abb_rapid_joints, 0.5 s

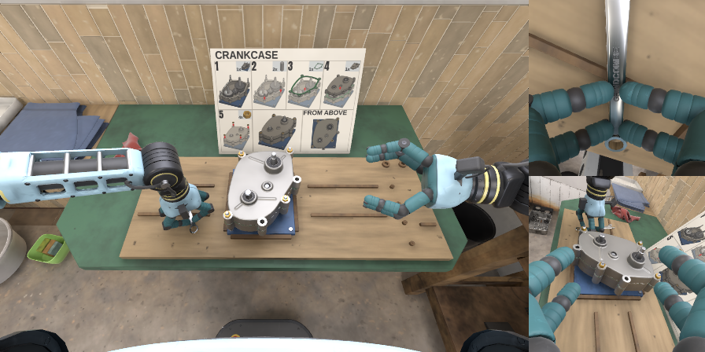R joints 42 103 -66 130 -4 42 140, 365 -190 253, 26 93 -27, 93 -16 34, 70, tips 18 -43 129, 19 43 130, -19 43 129, -19 -43 130. L joints 81 53 -108 117 -109 71 3, 393 188 35, 2 1 -100, 42 -91 0, 3, tips 19 9 108, 19 -10 109, -19 -10 109, -19 9 108. Torso joints 786. Base. Head 0 55. Camera 125 -1 605, 57 0 -82, 0 -100 0
T_ROB_R: MoveAbsJ [42.1,103.3,-66.0,129.7,-4.2,42.2,140.3], vmax, fine, tool0;
T_ROB_R: g_MoveTo 69.7;
T_ROB_R: Set_thumb [18.5,-43.0,129.3];
T_ROB_R: Set_index [18.6,42.9,129.6];
T_ROB_R: Set_middle [-18.6,43.3,129.5];
T_ROB_R: Set_ring [-18.6,-42.9,129.6];
T_ROB_L: MoveAbsJ [80.6,52.7,-107.6,116.5,-108.6,70.7,3.2], vmax, fine, tool0;
T_ROB_L: g_MoveTo 3.1;
T_ROB_L: Set_thumb [18.6,9.3,108.4];
T_ROB_L: Set_index [18.6,-10.0,109.0];
T_ROB_L: Set_middle [-18.6,-10.0,109.2];
T_ROB_L: Set_ring [-18.6,9.2,108.5];
Set_torso [786.4];
Set_base [0.0,0.0,0.0];
Set_head [0.0,55.1];

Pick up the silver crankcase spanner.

T_ROB_R: MoveAbsJ [42.0,103.2,-66.1,129.6,-4.2,42.2,140.2], vmax, fine, tool0;
T_ROB_R: Set_thumb [18.5,-43.2,129.9];
T_ROB_R: Set_middle [-18.6,42.6,129.8];
T_ROB_L: MoveAbsJ [82.5,51.5,-109.9,111.8,-106.8,67.2,-24.9], vmax, fine, tool0;
T_ROB_L: g_MoveTo 0.0;
T_ROB_L: Set_thumb [18.6,-2.6,97.5];
T_ROB_L: Set_index [18.6,8.0,91.0];
T_ROB_L: Set_middle [-18.6,8.5,91.7];
T_ROB_L: Set_ring [-18.6,-7.7,93.5];
Set_base [0.0,-0.2,0.0];
Set_head [0.1,55.1];
